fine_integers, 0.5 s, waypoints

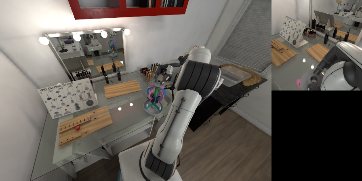R 489 -241 365, -23 44 -87, 87 49 1, 14, tips 22 42 176, 22 89 178, 9 64 89, -15 61 79, -32 60 72. Base. Camera 18 127 802, 68 -25 -69, -34 -94 0
48870,-24093,36472,-13489,-23119,-3760,1361,2239,4182,17603,2157,8947,17775,883,6400,8900,-1479,6119,7935,-3153,5983,7232,0,0,0

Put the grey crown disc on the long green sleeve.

48870,-23982,33666,-13457,-23100,-3871,57,2568,7151,16611,2674,6109,16712,870,6413,8911,-1471,6127,7928,-3088,5974,7232,2,-15,0
